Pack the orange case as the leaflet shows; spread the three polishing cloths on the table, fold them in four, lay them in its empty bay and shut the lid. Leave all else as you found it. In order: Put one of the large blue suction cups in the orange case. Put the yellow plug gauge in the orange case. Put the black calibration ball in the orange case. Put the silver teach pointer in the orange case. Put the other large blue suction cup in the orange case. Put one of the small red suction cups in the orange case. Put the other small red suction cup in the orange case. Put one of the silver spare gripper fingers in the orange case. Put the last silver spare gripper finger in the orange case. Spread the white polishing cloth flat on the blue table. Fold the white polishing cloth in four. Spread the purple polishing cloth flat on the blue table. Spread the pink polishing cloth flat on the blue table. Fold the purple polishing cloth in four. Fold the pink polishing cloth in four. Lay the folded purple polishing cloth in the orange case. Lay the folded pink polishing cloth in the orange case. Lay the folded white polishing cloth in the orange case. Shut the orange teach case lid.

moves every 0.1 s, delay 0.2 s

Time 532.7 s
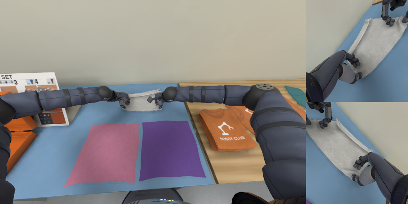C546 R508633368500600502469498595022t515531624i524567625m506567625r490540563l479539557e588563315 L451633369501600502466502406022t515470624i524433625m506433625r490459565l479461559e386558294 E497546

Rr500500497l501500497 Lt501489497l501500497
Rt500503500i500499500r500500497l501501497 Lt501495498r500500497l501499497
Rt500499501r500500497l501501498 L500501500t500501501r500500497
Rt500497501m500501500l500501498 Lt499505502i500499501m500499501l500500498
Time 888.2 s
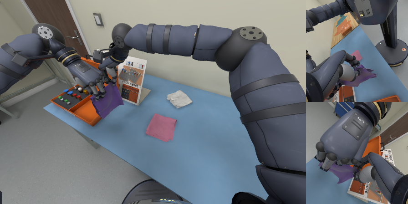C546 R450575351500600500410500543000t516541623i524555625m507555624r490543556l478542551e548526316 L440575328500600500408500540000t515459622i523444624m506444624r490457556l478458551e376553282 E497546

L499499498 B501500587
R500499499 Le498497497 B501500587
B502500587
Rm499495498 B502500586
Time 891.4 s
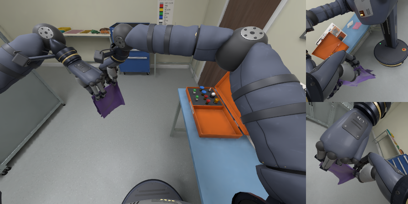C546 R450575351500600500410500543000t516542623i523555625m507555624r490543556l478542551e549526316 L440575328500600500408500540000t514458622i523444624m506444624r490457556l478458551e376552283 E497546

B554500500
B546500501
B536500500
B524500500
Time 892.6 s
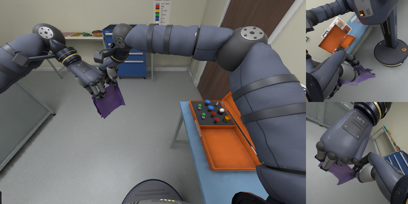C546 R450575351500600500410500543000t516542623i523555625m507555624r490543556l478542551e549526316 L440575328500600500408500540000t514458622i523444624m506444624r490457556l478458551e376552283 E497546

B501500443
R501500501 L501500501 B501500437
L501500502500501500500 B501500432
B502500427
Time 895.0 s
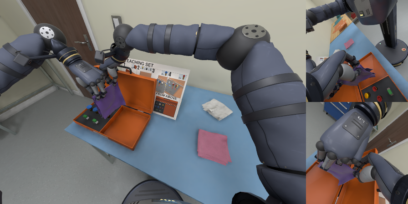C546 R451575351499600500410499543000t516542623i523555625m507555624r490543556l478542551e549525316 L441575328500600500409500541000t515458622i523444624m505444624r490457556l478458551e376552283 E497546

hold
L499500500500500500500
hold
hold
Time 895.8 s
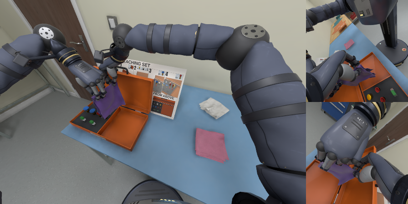C546 R450575351500600500410500543000t516542623i523555625m507555624r490543556l478542551e548525316 L440575328500600500409500541000t515458622i523444624m505444624r490457556l478458551e375552282 E497546

hold
hold
hold
hold
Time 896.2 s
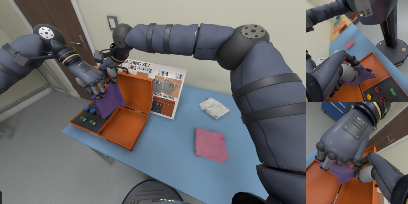C546 R450575351500600500410500543000t516542623i523555625m507555624r490543556l478542551e549525316 L440575328500600500409500541000t515458622i523444624m505444624r490457556l478458551e376552282 E497546

hold
hold
hold
hold
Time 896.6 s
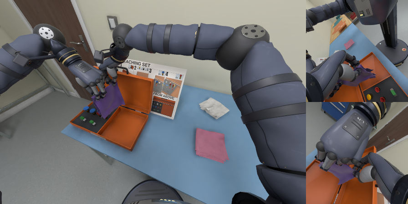C546 R450575351500600500410500543000t516542623i523555625m507555624r490543556l478542551e549525316 L441575328500600500409500541000t515458622i523444624m505444624r490457556l478458551e376552282 E497546

hold
R505501497 L505501497
R511503494 L511502494
R518505491500499500500 L519504489500499500500
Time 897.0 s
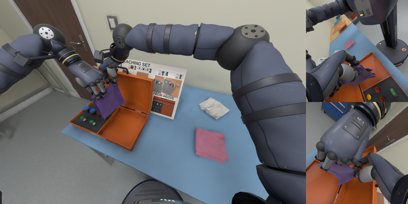C546 R451575351500600500410500543000t516542623i523555625m507555624r490543556l478542551e549525316 L441575328500600500409500540000t515458622i523444624m505444624r490457556l478458551e376552282 E497546

R525507487 L526506486
R531509483 L532509482500499500500
R536510480500499500500e537494494 L536510480500499500500
R538511479e538495492 L538511479500498500500
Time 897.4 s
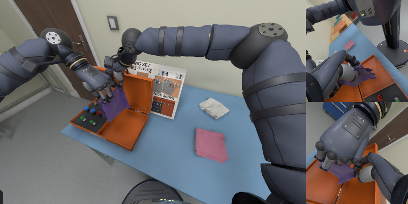C546 R459577346500600500409499542000t516542623i523555625m507555624r490543556l478542551e557525316 L449577323500600500408500540000t515458622i523444624m505444624r490457556l478458551e376553283 E497546

R538510479500499499500e538498491 L539511479
R537513479499498499500e536501490 L538513479
R535515481 L537515479500499499500e511500512
R533521482 L534521481
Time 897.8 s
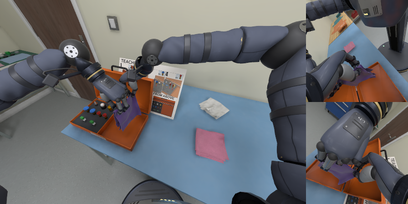C546 R475582338500600501409500541000t516542623i523555625m507555624r490543556l478542551e573523313 L466582315500600500407500538000t515458622i523444624m505444624r490457556l478458551e379554287 E497546

R529525483 L530525483500499500500
R523528486 L522527486500499500500
R516527491 L515526491
R510522494500499500500 L510522494
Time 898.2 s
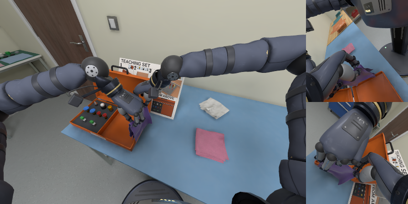C546 R488591330500600500408500540000t516542623i523555625m507555624r490543556l478542551e587525308 L479592307499600500407499537000t515458622i523444624m505444624r490457556l478458551e384556293 E497546

R505516496 L506516496
R496511500 L496511500
R486509505 L486509505
R478510508500500498500e475500512 L478510509500500499500
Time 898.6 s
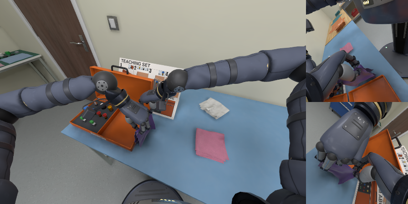C546 R492600328500600500408500539000t516542623i523555625m507555624r490543556l478542551e591530308 L483600304500600500407500536000t515458622i523444624m505444624r490457556l478458551e387560295 E497546

R474511510499500498500e470500513 L474512510499500498500
R473514511499500498500 L473514510499500497500
R473516511499500498500 L473516511
R473519510500500498500 L473519511499500498500e486505482
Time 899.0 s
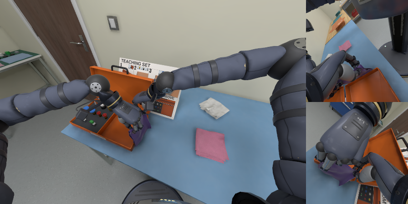C546 R483605331502600499408502539000t516542623i523555625m507555624r490543556l478542551e582531313 L474605308502600499407502536000t515458622i523444624m505444624r490457556l478458551e382563289 E497546

R473522510500501498500 L473522511499500498500
R474524510499501498500 L473524511499500498500
R475524511500500498500 L474524510
R476523510 L476523509500500499500
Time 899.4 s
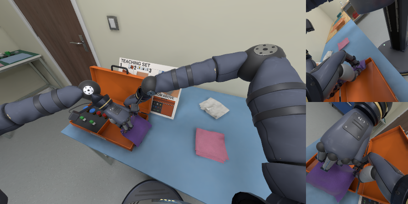C546 R471613336505600498408506540000t516542623i523555625m507555624r490543556l478542551e568535318 L463613313505600498407505536000t515458622i523444624m505444624r490457556l478458551e375566281 E497546

R478522508e475514504 L479522508
R481520507e478514503 L481520507
R484516507e482513502 L483517506
R488512505e486509501 L487512505
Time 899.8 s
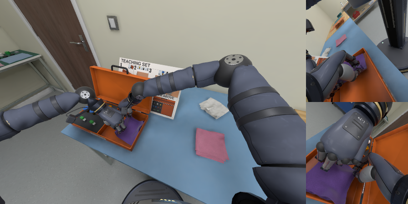C546 R462623339507600498408507539000t516542623i523555625m507555624r490543556l478542551e556543321 L453623316507600498407507536000t515458622i523444624m505444624r490457556l478458551e372570276 E497546

R492508503 L492508503
R496504502 L496504502
hold
hold
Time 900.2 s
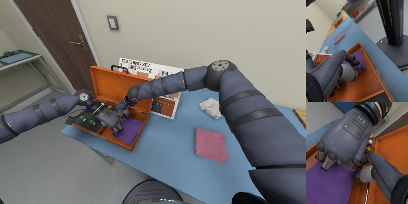C546 R457628341507600498408507539000t516541623i523555625m507555624r490543556l478542551e549547321 L448628318507600498407507536000t515458622i523444624m505444624r490457556l478458551e371571274 E497546

hold
hold
R498499501499500500500 L498499501
R496499502 L496499502
R495500502 L495499502
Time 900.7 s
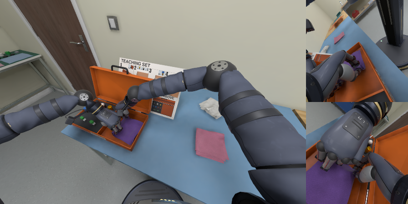C546 R457628341507600498408507539000t516541623i523555625m507555624r490543556l478542551e549547321 L448628318507600498407507536000t515458622i523444624m505444624r490457556l478458551e371572274 E497546

R495500502t501510496 L496500502t501493498
R496501501500500501500t500506498i500497499m499497499r500499502l501499502 L497501501500500501500t501497499i500502499m500502499r500501502l500501501
R498502501501500502500t500498500i500502500m500502500r500498506l501499503 L498502500500500502500t500505502i500496501m501496501r500502506l501501503
R498502501502500504500t499488501i500509501m500510501l501497507 L498501501501500503500t500512502i501492501m501492501r500502505l501502507
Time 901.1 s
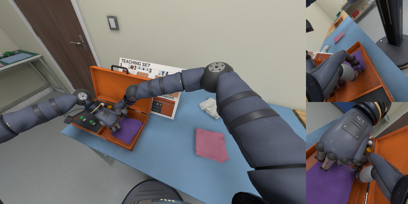C546 R455628343507600497408507539000t516541623i523555625m507555624r490543556l478542551e547548321 L446628319507600498407507536000t515458622i523444624m505444624r490457556l478458551e371571273 E497546

R497501501502500504500t499491502i500505501m500506501r500499507l500499504 L497501501501500504500m501493501r500501507l501502506
R496500501501500504500t500486501i500511500m500511500 L496500501502500505500t500513501i500491501m500491501r500501505
R496499501501500504500t500495500i500503500m500503500r500499503l500500502 L495499502502500505500t500505500i500497500m500497500r500501503l500501502
R495497502502500505500t500493500i500507500m500507500 L495497502502500504500t500506500i500495500m500495500r500500502l500500502
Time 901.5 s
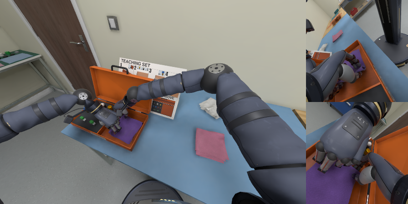C546 R453629343502600499408502539015t515532625i523562626m506562625r490541564l478540557e548549322 L444629320502600499407502536017t515469624i524437625m507436625r490459563l479461558e371571274 E497546

R495496502502500505500t500498500i500502500m500502500r500500501 L495496502502500504500t500503500
R495493502501500504500t500496500i500504500m500504500l500500501 L495493502501500504500t500503500
R495491502501500502500 L495490502
R496486502501500501500 L496486502501500501500i500499500
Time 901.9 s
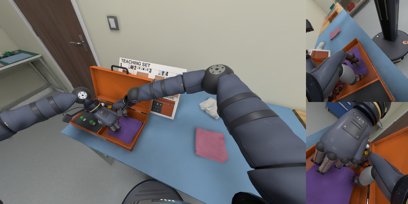C546 R451627344495600501408495539028t515526625i523568625m506568625r490540566l478540558e549550322 L442627321495600502407495536029t515475624i524431625m507431625r490460566l478461560e371570274 E497546

R498482501t500498500i500502500m500501500 L498482501t500502500i500498500m500499500
R501476499500500499500t500499500m500501500l501499501e503483498 L502476499500500499500
R505472497499500498500t500498500i500502500m500502500e505478497 L506472497499500498500t500502500i500498500m500498500
R510471496498500496500 L510472496498500496500
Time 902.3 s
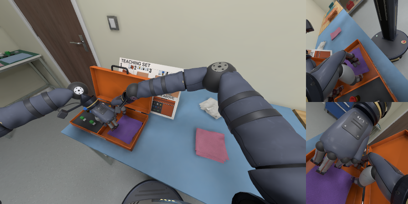C546 R449621345494600502408493539033t515523624i523571625m506570625r490540566l478540559e549548322 L440621321494600503407493536032t515477624i524430625m507430625r490460566l478461560e371567274 E497546

R513475495498500495500 L512475495497500495500e501492503
R509485496 L509485497
R504495499499500498500
R500500500
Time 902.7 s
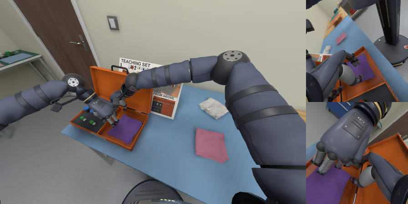C546 R454610343499600500408499540036t515522624i523572626m506572625r490540566l479539560e552540320 L445610320499600500407499536035t515478624i524428625m507428625r490460566l478461560e370564274 E497546

hold
hold
hold
R507500498t500499500i500501500m500501500 L507499497t500501500i500499500m500499500
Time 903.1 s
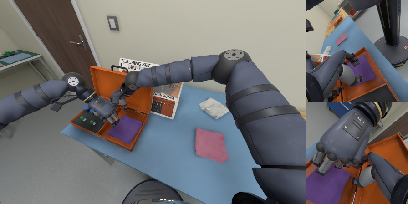C546 R454610343500600499408501539036t515522624i523572626m506572625r490540566l479539560e552539320 L445610320500600500407500536035t515478624i524428625m507428625r490460566l478461560e371564275 E497546

R514500495t500498500i500502500m500502500 L513500494t500502500i500498500m500498500
R523500492 L523500491
R531500488t500498500i500502500m500502500 L532500488500500499500t500503500i500498500m500498500
R540500485e538490493 L540500485
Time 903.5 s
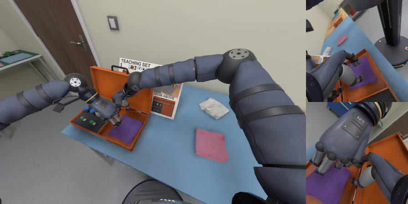C546 R458610341500600500408500539038t515521624i523573626m506573625r490540566l479539560e555538320 L449610318499600500407500536037t515479624i524427625m507427625r490460566l478461560e371564275 E497546

R546500483500500500500t501498500i500502500m500502500e544490490 L545500483i500498500m500498500e515500522
R548500482i500501500e546494488 L548500482
R549501482500500500500t500498500i500502500m500502500e547495485 L549500482t500502500i500498500m500498500
R549501483 L549501482
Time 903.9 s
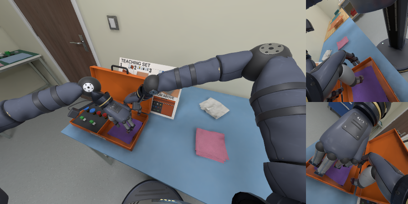C546 R475609335500600500408500540042t515519624i523576626m506575625r490540566l479539560e570535317 L466609312500600500407500536042t515481624i524425625m507425625r490460566l478461560e376565283 E497546

R549502483t500498500i500502500m500502500 L549501483t500502500i500498500m500498500
R549503485m500501500 L549502486
R550503488500499500500e547503471 L550503488500499499500
R550504492e544504468 L551504491
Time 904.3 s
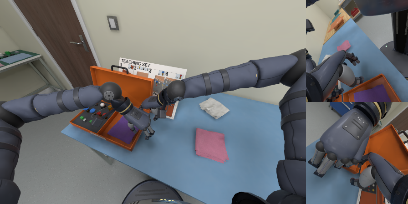C546 R496610328499600500408499540046t515517624i523577626m506578625r490540566l479539560e591534310 L487610305500600500407500536045t514483624i524423625m507423625r490460566l478461560e388565295 E497546

R550505493e542507465 L551505493
R550506494499499499500 L551506494501499500500
R550505496 L551506495e548500519
R550506496e536525457 L551505495e549498515
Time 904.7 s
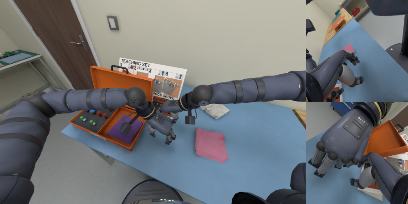C546 R517612324499600501408499539047t515516624i523578626m506578625r490540566l479539560e610537296 L509612301500600499406500535046t514483624i524422625m507422625r490460566l478461560e406566307 E497546

R551506496500499500500 L551506495500499499500
R551507495 L551506495
R550507495500499499500 L550507495
R549510496 L549509496500499500500
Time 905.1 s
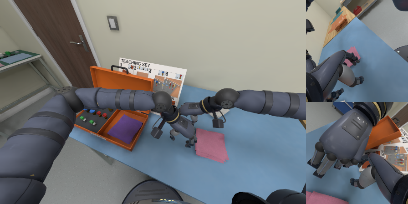C546 R539614323499600501407499538047t515516624i523578626m506578625r490540566l479539560e627546277 L531615299500600500406500534046t514483624i524422625m507422625r490460566l478461560e427566314 E497546

R548513497500499499500 L547513497e547504498
R540517498 L540517497501499499500
R530521498 L531520498e529518493
R520519499 L520519500e519525492
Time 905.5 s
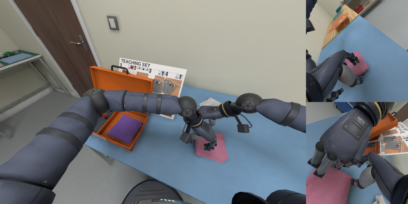C546 R560619321499600501407499537047t515516624i523578626m506578625r490540566l479539560e634555258 L551619297500600499406500533046t514483624i524422625m507422625r490460566l478461560e448569315 E497546

R513515500 L512515501e511518494
R506508500 L505509500e505509497
hold
hold
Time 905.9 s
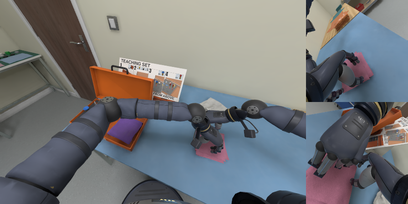C546 R568627321500600500407499537047t515516624i523578626m506578625r490540566l479539560e636557252 L560626297500600500406500533046t514483624i524422625m507422625r490460566l478461560e458576312 E497546

hold
hold
hold
hold
L499499501
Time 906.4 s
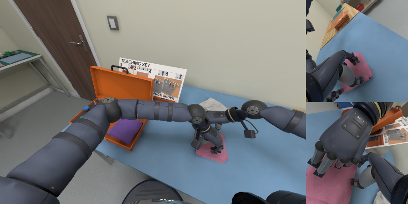C546 R568627321500600500407500537047t515516624i523578626m506578625r490540566l479539560e636557252 L560627297501600500406500533046t514483624i524422625m507422625r490460566l478461560e458577312 E497546

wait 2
R500500500
hold
R500504500 L500505500
R500511501500499501500 L500512500499500499500
R500515501 L500515500
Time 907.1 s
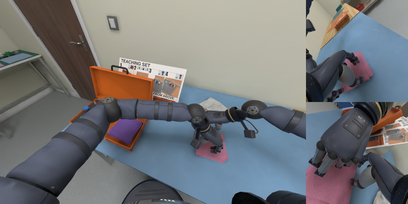C546 R568627321500600501407500537047t515516624i523578626m506578625r490540566l479539560e636557252 L559627297501600500406500533046t514483624i524422625m507422625r490460566l478461560e458577312 E497546

R499513500 L500512501e500513496
R499508500 L500508500e500513496
R500505500 L500506500e500512496
L500504500e500508497
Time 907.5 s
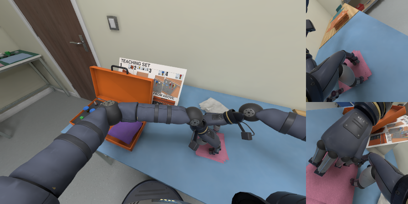C546 R568632321499600500407499536047t515516624i523578626m506578625r490540566l479539560e635557254 L560632297501600499406502533046t514483624i524422625m507422625r490460566l478461560e458581310 E497546

R500503500
hold
Lt501501500
Rt500503500i500498500m500499500 Lt501497500i500501500m500501500
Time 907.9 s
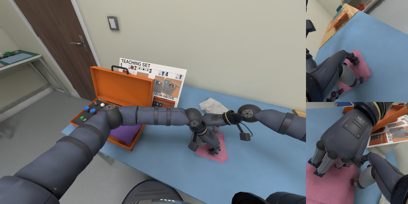C546 R568633321499600501407499536047t515516624i523578625m506577625r490540566l479539560e635557255 L560633298502600499406502533046t514484624i524423625m507422625r490460566l478461560e458584310 E497546

Rt500509499i500496499m500496499r500500498l500501498 Lt501491500i500504500m500504500r500500498l501500498
R501503499t501515498i500493499m500493499r500500497l500500497 Lt501486498i499506499m499506498r500500497l501500497
Rt501515498i500493499m500493499 Lt501486498i499507499m499507498
Rt501512498i499493499m500494499r500500497l501500497 Lt501489498i499507499m500506499r500500497l501500497
Rt500506499m500496499r500500497 Lm500504500r500500497
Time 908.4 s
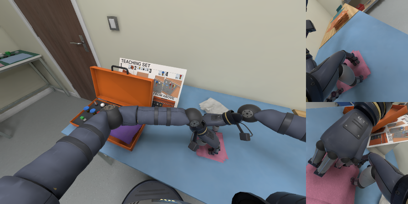C546 R568633321499600501407499536037t515522624i524574625m506574624r490540565l479539558e635557255 L560633298502600499406502533037t515477624i524425625m506426625r490460565l479461558e458584310 E497546

Rt500501500i500497500m500498500l501501498 Lt500500501m500502501l500500498
Rt500498501l500500499 Lr500500497l500500498
Rt500494501i501501501m500502501r499500502l500500501 Lt500503501i501502501l500500498
Rt499491502m500502501r499500505l500500505 Lt500499500i501503501m500502500r500499497l500499498
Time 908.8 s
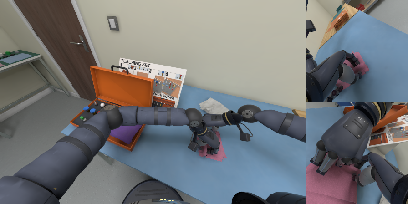C546 R568633321499600501407499536021t516532622i523568624m506568624r491540561l480540555e635557255 L560633297502600499406502533022t516468623i523431624m506432624r490460561l479461555e458585310 E497546

Rt499491502i500502501m500502502r499501504l500500505 Lt500499500
Rt500497501r500500503 Lt500495499i500505499m500504499l500499499
Rt500505500i500499500m500498500r500500499l500500499 Lt501492498i499506499m500505499r500499499l500499499
Rt501512497i500496499m500495498r500500497l500500497 L499503501t500495499i499504500m500503500r500499499l500499499
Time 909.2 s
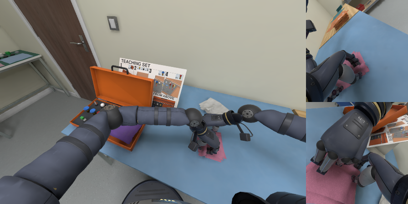C546 R568633321499600501407499536028t515526624i523569625m506569625r490541565l479539559e635557255 L560633297502600499406502533020t515468623i524433625m506434624r490459558l479460553e458585310 E497546

Rt501513497i500494499m500494498 Lt500499500i500502500r500499499l500499499
Rt501510497r500500497l501500497 Lt500501501m500500501
Rt500505499r500500497l501501498 Lt500502501i500501500l500500501
Rt500500501i500499500m500499500l501501498 Lt500502501i500500501r500500502l501501502
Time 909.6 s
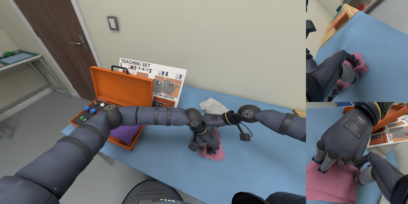C546 R568633321499600501407499536013t516537622i523565624m506564623r490540563l478539557e635557255 L560633297502600499406502533014t516465623i523436625m506436624r490458557l478459552e458585310 E497546

Rt500498502i500500501m500500501r500501497l500500498 Lr500501503l501501503
Rt500497502i500501501l500500498 Lt500502500r500501504l501501503
Rt500497501 Lt500501500l500501503
Ri500500501r500501500l500501500 Lr500500503
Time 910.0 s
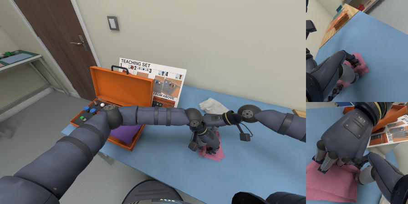C546 R568633321499600501407498536012t516537623i523564624m506564624r490541560l479540554e635557255 L560633297502600499406502533016t515468624i523436625m506436625r490459559l479459554e458585310 E497546

Rr500500502l500500502 Ll500501502
Rt500503500i500498500m500498500 Lt500495499i500502499m500502499
Rt500508498i500496499m500495499r499500500l501500500 Lt501490498i500505499m500504499r500500499l500500499
Rt501510497i499495498m499494498r500501498l501501498 Lt501488496i499506498m500506498r500500497l501499498
Rt501510497i499495499 Lt501490497
